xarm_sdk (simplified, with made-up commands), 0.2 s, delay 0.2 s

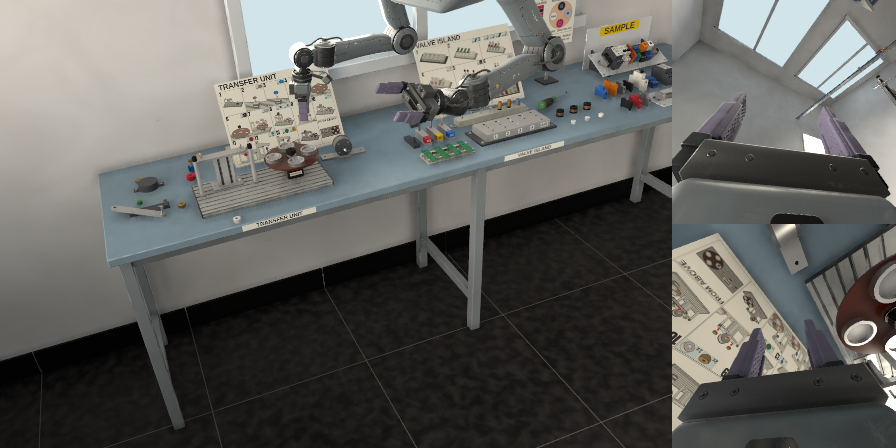R 305 -340 982, 4 -6 -100, 62 79 -2, 52. L 422 290 1242, 96 -6 28, 18 90 -40, 94. Base. Camera 1352 1465 1871, -44 -71 -55, -81 58 -9
right.set_servo_cartesian([304.7, -340.3, 982.4, -178.7, 4.1, 142.0])
right.set_gripper_position(474)
left.set_servo_cartesian([422.2, 290.2, 1242.4, -55.5, 60.8, -62.9])
left.set_gripper_position(850)
base.move(0.0, 0.0, 0.0)

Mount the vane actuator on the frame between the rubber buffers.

right.set_servo_cartesian([243.5, -277.5, 939.0, -178.9, 1.4, 154.3])
right.set_gripper_position(487)
left.set_servo_cartesian([422.6, 290.0, 1242.6, -55.5, 60.8, -62.8])
base.move(0.2, -0.2, 0.0)
